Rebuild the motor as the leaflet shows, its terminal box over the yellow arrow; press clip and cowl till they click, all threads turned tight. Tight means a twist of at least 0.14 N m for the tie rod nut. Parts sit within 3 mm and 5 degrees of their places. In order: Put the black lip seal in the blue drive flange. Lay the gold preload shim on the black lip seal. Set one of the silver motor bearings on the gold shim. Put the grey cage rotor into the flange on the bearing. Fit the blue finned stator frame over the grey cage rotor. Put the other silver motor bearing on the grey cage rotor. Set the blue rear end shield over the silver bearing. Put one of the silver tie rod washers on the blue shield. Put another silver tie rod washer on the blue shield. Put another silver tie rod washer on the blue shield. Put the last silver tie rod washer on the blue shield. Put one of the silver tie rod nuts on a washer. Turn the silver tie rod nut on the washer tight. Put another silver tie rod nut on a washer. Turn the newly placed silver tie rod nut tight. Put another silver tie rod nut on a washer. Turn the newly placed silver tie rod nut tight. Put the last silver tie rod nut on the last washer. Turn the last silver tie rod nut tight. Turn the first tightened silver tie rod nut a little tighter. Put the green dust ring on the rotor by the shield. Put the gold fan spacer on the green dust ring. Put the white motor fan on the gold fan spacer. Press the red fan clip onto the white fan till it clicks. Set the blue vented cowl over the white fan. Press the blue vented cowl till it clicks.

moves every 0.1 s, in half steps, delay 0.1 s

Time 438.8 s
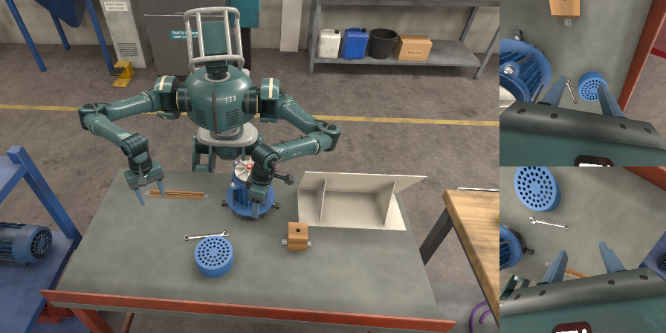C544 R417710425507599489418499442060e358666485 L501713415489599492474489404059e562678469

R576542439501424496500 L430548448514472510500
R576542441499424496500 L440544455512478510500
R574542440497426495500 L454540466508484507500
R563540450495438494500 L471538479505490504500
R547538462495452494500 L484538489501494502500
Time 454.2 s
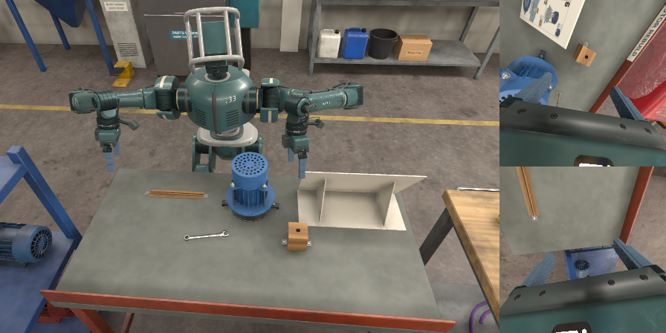C544 R380690452492596473519475405110e335669516 L536689441504596472517472406110e587659503

done
